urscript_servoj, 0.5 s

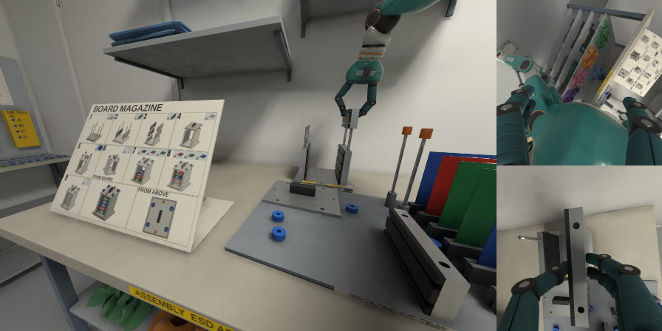R joints 27 128 -43 79 125 -62 135, 329 -714 244, 21 -21 -95, -93 -36 -12, 18, tips 0 -19 144, 12 16 146, -12 17 146. L joints -53 30 52 132 -60 87 -59, 94 362 85, 40 -71 -58, 61 -27 75, 126, tips 0 75 145, 12 -74 147, -12 -74 147. Torso joints 477. Base. Head -46 16. Camera 173 -67 228, 67 -69 -28, -72 -70 0
servoj([0.4641, 2.2327, -0.7490, 1.3807, 2.1797, -1.0899, 2.3534]) # right
rq_move(218) # right
set_thumb([0.000, -0.019, 0.144]) # right
set_index([0.012, 0.016, 0.146]) # right
set_middle([-0.012, 0.017, 0.146]) # right
servoj([-0.9239, 0.5262, 0.9137, 2.2954, -1.0550, 1.5164, -1.0316]) # left
rq_move(0) # left
set_thumb([0.000, 0.075, 0.145]) # left
set_index([0.012, -0.074, 0.147]) # left
set_middle([-0.012, -0.074, 0.147]) # left
set_torso([0.477])
set_base([0.000, 0.000, 0.0000])
set_head([-0.8011, 0.2804])

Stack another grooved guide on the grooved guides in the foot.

servoj([0.4622, 2.2248, -0.7582, 1.3884, 2.1734, -1.0719, 2.3585]) # right
rq_move(249) # right
set_thumb([0.000, 0.010, 0.130]) # right
set_index([0.012, -0.011, 0.133]) # right
set_middle([-0.012, -0.011, 0.133]) # right
servoj([-0.9240, 0.5265, 0.9135, 2.2973, -1.0557, 1.5152, -1.0298]) # left
